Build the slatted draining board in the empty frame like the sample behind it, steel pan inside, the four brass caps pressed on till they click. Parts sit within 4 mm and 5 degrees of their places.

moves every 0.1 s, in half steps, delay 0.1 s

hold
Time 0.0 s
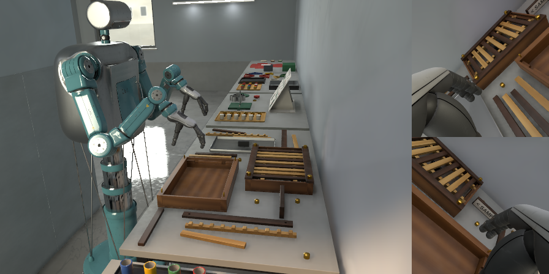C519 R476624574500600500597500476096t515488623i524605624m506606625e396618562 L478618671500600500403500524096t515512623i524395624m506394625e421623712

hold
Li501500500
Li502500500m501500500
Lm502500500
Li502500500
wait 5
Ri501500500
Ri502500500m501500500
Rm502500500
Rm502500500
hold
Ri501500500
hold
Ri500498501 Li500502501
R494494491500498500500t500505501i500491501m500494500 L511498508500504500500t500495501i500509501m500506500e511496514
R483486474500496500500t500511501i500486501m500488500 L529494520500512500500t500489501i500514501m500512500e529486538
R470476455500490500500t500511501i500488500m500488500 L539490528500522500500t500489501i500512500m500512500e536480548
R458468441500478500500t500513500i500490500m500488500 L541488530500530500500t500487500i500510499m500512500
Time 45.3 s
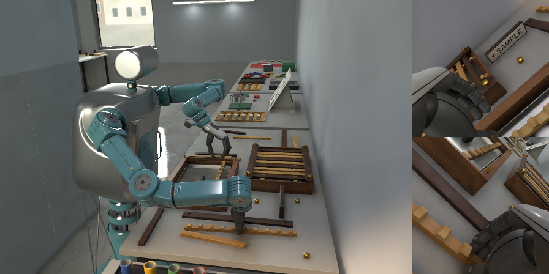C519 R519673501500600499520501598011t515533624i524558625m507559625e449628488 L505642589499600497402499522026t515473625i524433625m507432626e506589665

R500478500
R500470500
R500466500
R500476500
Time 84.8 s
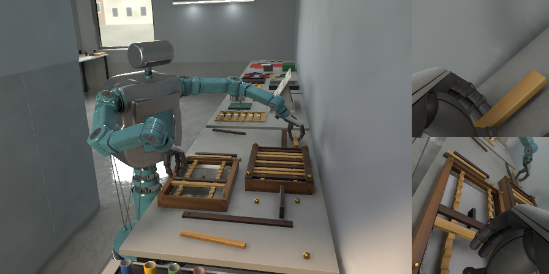C519 R464642548500600500559500581025t515527624i524567625m506567625e397614564 L614666706500600500401500515017t515468624i524436625m506436625e534602753

L500486500
hold
hold
hold
R478500506500504500500 L482492488500502500500
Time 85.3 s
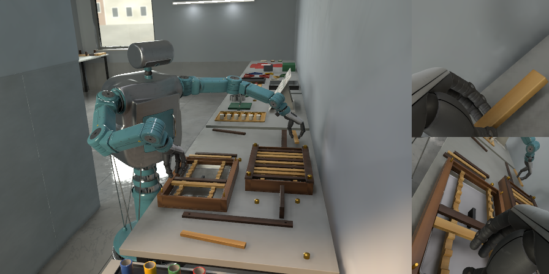C519 R464642548500600500559500581025t515527624i524567625m506567625e397614564 L614665706500600500401500515017t515468624i524436625m506436625e533601753

R457500514500510500500 L460484476500504500500
R437500518500520500500 L437474465500510500500
R431500519500530500500 L423470457500518500500
R431502521502536500500 L416470451500526500500e486482530
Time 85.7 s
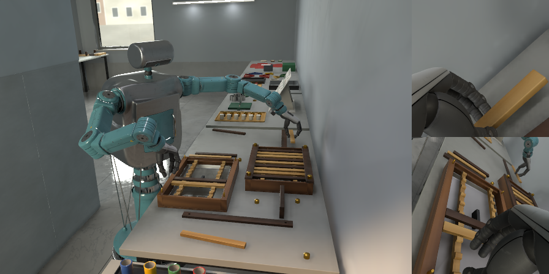C519 R454642551500600499567500574025t515527624i524567625m506567625e380618564 L605662700500600500402500521017t515468624i524436625m506436625e531599759

R433500522502538500500 L412470448500534502500
R433500520502538500500 L412468448500538502500
R433500520502538500500 L412470450500538502500
R433500520500538500500 L410472448500538500500
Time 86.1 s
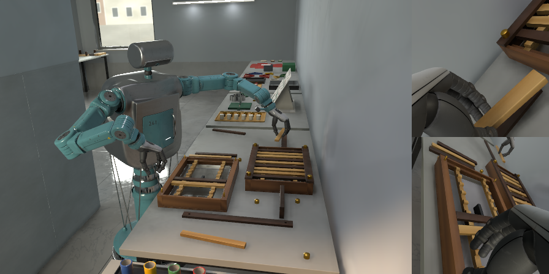C519 R439642555500600500585500552025t515527624i524567625m506567625e356614568 L586655689501600500410501544017t515468624i524436625m506436625e528597764

R435500520500538500500 L410476448502540500500
R435500522500536500500 L410480448500540502500
R437500522500536500500e421322560 L410484448500538502500
R435498520500536500500e450340568 L410488448500538502500
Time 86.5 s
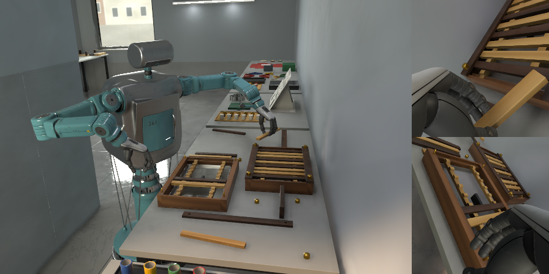C519 R425642560500600499596501527025t515527624i524567625m506567625e335586578 L566650678501600500427500568017t515468624i524436625m506436625e528596764

R432498515500540498500e463378574 L409492446500538502500
R432500515500540498500e469408577 L407496445500538500500
R433498518500538498500e473428576 L409498446500540500500
R433498520502538500500 L408500448500540502500
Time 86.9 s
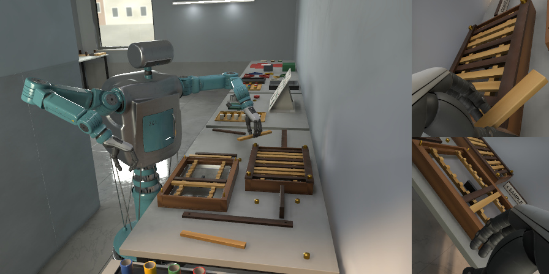C519 R411642564500600500600500498025t515527624i524567625m506567625e328564594 L547648666501600500449500586017t515468624i524436625m506436625e531596759

R433500520502538500500 L408500448500538502500e521496457
R433502522500536500500 L408502448500538500500e522496449
R433500522500532502500 L411500446500538500500e522498441
R439498519500522502500 L409500446500538502500
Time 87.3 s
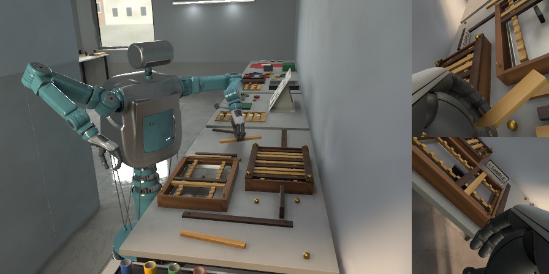C519 R394642569500600500595499468025t515527624i524567625m506567625e324554611 L524649653501600500480500598017t515468624i524436625m506436625e536596748

R451500513500512500500 L408500448500538502500
R472502507 L407500445500538500500
L409498446500538500500
R498500500 L409498446500538500500e507496412
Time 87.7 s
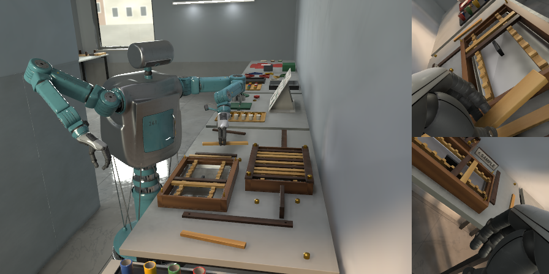C519 R388642571501600500593499463025t515527624i524567625m506567625e321555619 L507649643500600500504500600017t515468624i524436625m506436625e539597731

L408498448500538502500e499494408
L408498448500538502500t500489497m500507497e492498405
L409498446500536500500e486500404
R502500500 L410498448498528500500e480500404
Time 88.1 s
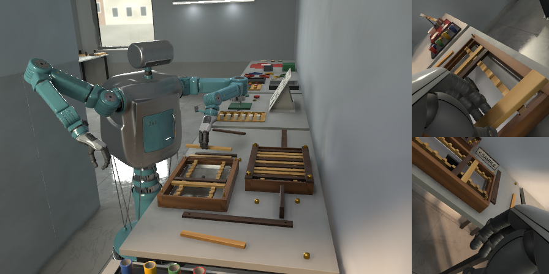C519 R388642571500600500593500463025t515527624i524567625m506567625e321555619 L487648631500600501532499595017t515469624i524436625m507436625e538596710

L416496451498520500500
L434498461500512500500
L452498472
R500500500 L474498487
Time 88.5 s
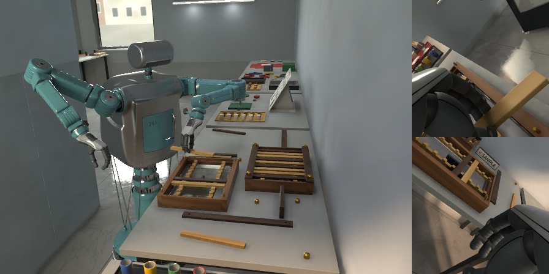C519 R388642571500600500593500463025t515527624i524567625m506567625e321555619 L471648622501600501545499589017t515469624i524436625m507436625e532596694

L491498496498500502500
L500500500
hold
hold
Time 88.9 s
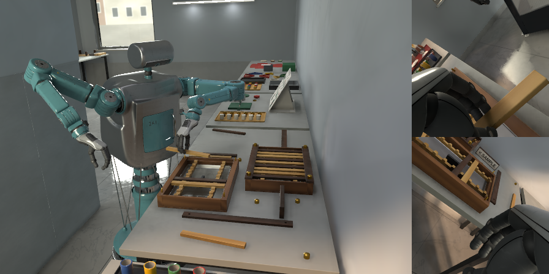C519 R388642571500600500593500463025t515527624i524567625m506567625e321555619 L469648621500600500545500589017t515469624i524436625m507436625e532597693

hold
B501497501
B505491505
B510481510
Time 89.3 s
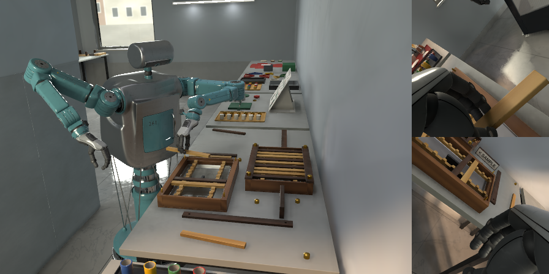C519 R388642568500600499593499464025t515527624i524567625m506567625e321555617 L469648619500600499544501590017t515469624i524436625m507436625e532597692

B515471514
B520463518
B524457522
B527451525
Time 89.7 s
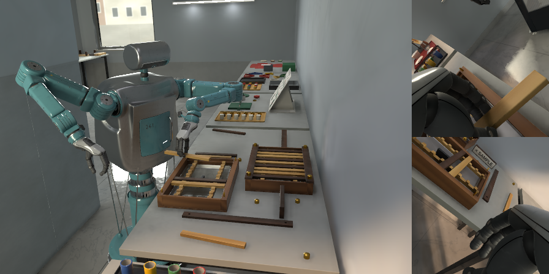C519 R391642551500600500595499469025t515527624i524567625m506567625e321555595 L469648606500600500539500592017t515469624i524436625m507436625e528597682

B530447527
B531444528
B531444529
B531445528
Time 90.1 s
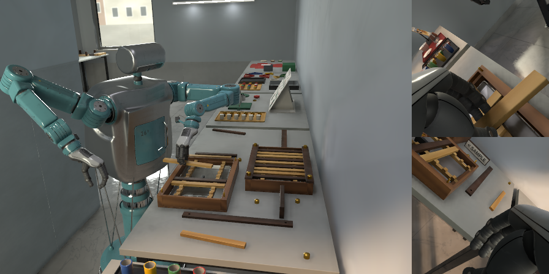C519 R398642522500600500597500477025t515527624i524567625m506567625e324555560 L471648583500600500531500595017t515469624i524436625m507436625e523597665

B529448527
B526453524
B523459521
B519466518
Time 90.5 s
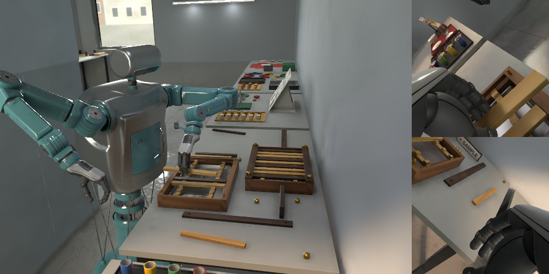C519 R406642498500600500599500485025t515527624i524567625m506567625e330555530 L474648564500600500524500597017t515469624i524436625m507436625e519597649

B514474514
B509483509
B504492503
hold
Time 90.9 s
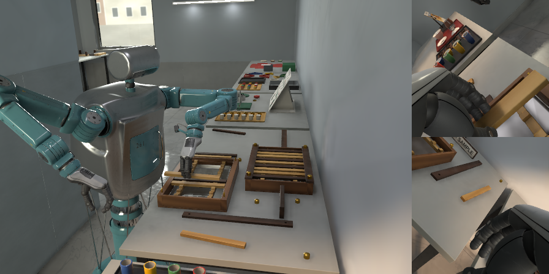C519 R410642488500600500599500488025t515527624i524567625m506567625e333555518 L476648557500600500521500598017t515469624i524436625m507436625e519597643

hold
hold
hold
hold
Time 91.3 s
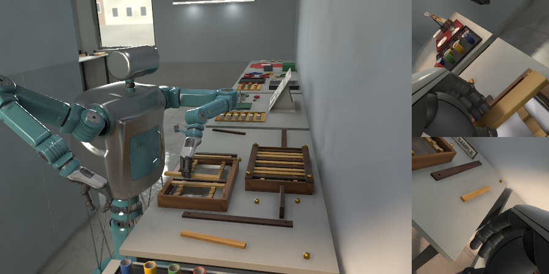C519 R410642489501600500599499487025t515527624i524567625m506567625e333555518 L476648557500600500521500598017t515469624i524436625m507436625e519597643

hold
L507518503
L513538507
L515544507
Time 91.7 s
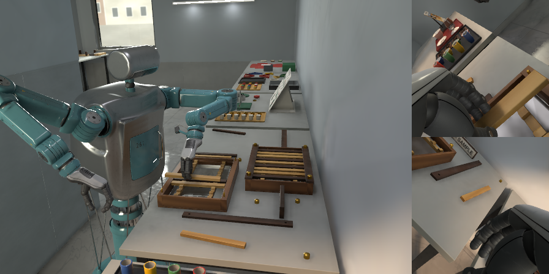C519 R410642489501600500599499487025t515527624i524567625m506567625e333555518 L477652558500600500521500598017t515469624i524436625m507436625e519599645

L513540505
L507524503500498500500
hold
hold
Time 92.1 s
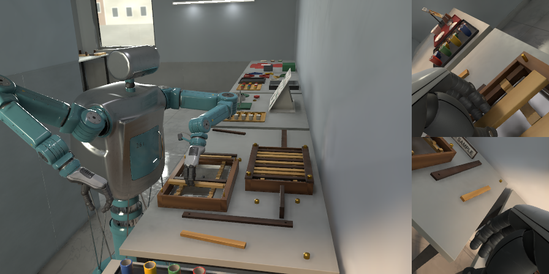C519 R410642489501600500599499487025t515527624i524567625m506567625e333555518 L479657559500600500520500598017t515469624i524436625m507436625e519603646

L500500500
L500502500
L500504500501500496500
L500508502502500492500
L502510502502500490500
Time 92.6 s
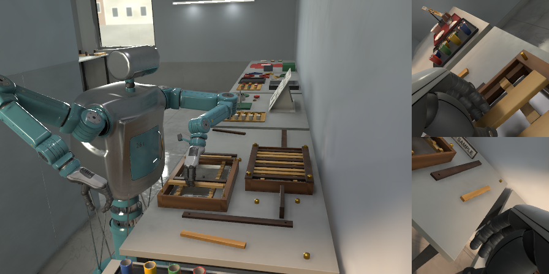C519 R410642489501600500599499487025t515527624i524567625m506567625e333555518 L479658559503600500520499598017t515469624i524436625m507436625e519603646

L502510502502500490500
L500510502500500492500
L496510499498500491500
L494508501
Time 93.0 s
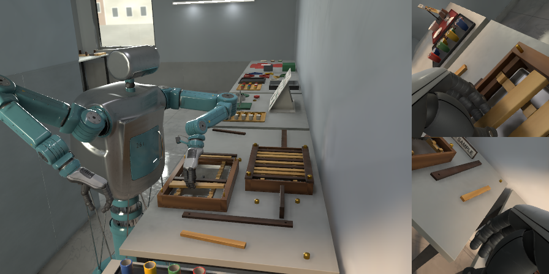C519 R410642489500600500599500487025t515527624i524567625m506567625e333555518 L479660559510600500520498598017t515469624i524436625m507436625e518603644

L493506503
L498506502501500504500
L502508500502500509500
L502510498502500509500
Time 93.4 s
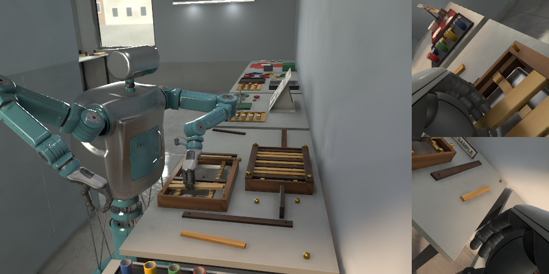C519 R410642489500600500599500487025t515527624i524567625m506567625e333555518 L478662560507600501520498598017t515469624i524436625m507436625e518605644

L502510498502500509500
hold
hold
hold
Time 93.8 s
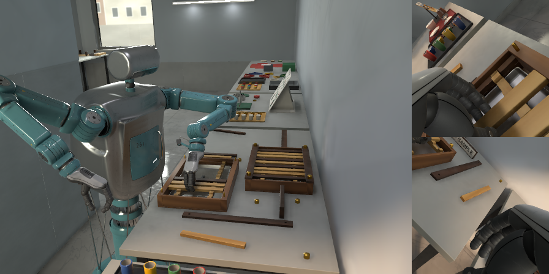C519 R410642489501600500599499487025t515527624i524567625m506567625e333555518 L478663559503600502520497598017t515469624i524437625m507437625e518605645

Lt500494499i500502500m499504499
Lt500499500i500501500m500501500
Lt500501500i500499500m500499500
Lt500501500i500498500m500498500
Lt500502500i500498500m500498500
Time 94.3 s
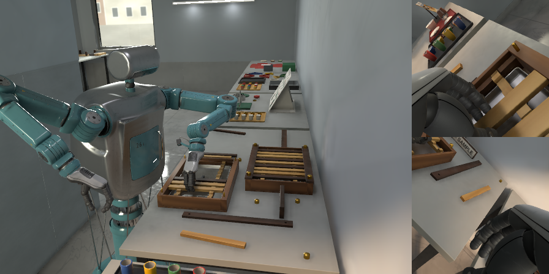C519 R410642489501600500599499487025t515527624i524567625m506567625e333555518 L479663559503600502520497598021t515471625i524435625m507435625e518605645

Li500498500
Li500499500
Lt500502500i500501500
L500494500
L500480500
L503462505t500502500e503470505
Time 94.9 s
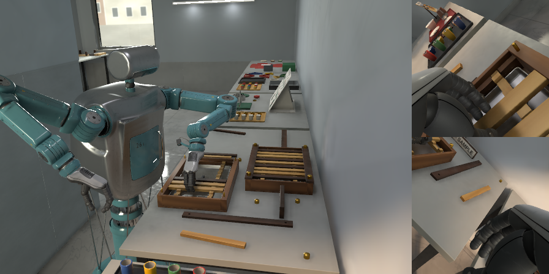C519 R410642489500600500599500487025t515527624i524567625m506567625e333555518 L478661559503600502520497598022t515472624i524435625m507434625e518604645

L508446510e506458511
L521446529500496500500i500499500m500499500
L544466555500490500500
L560484577500482500500
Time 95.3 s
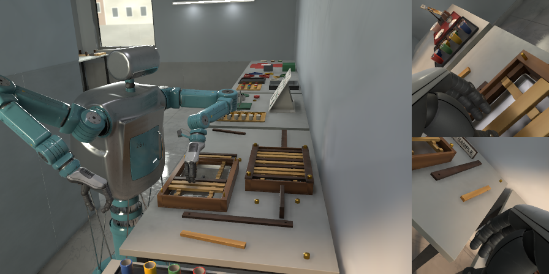C519 R410642489501600500599499487025t515527624i524567625m506567625e333556518 L484651566503600502516498599024t515473624i524434625m507433625e520597653

L567496584500474500500i500499500
L566502580500468500500
L559504575500464500500e482496592
L555504572500462500500
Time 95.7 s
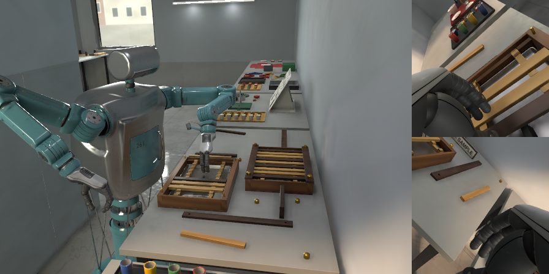C519 R410642489501600500599499487025t515527624i524567625m506567625e332555518 L497651583503600502494498600025t515473624i524433625m507433625e517597676

L556502570500462500500
L556504570500462500500
L554504569500462498500
L551502571500462498500
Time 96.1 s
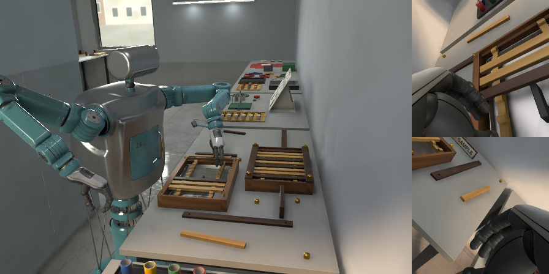C519 R410642489501600500599499487025t515527624i524567625m506567625e333555518 L508652597502600502469499595025t515473624i524433625m507433625e511598693

L547502574500462500500
L544504578500462500500
L540506579500462500500
L538506579500462500500
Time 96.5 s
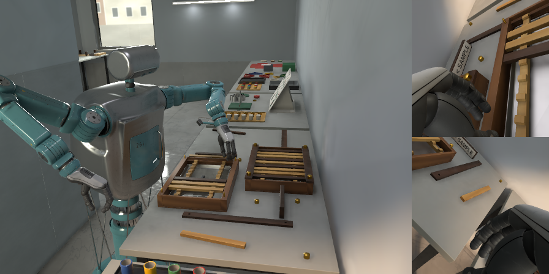C519 R410642489501600500599499487025t515527624i524567625m506567625e333555518 L519653615502600502441499580025t515473624i524433625m507433625e501598707

L535506580500462500500
L531504583500462498500
L526504585500462498500
L526506585500460500500
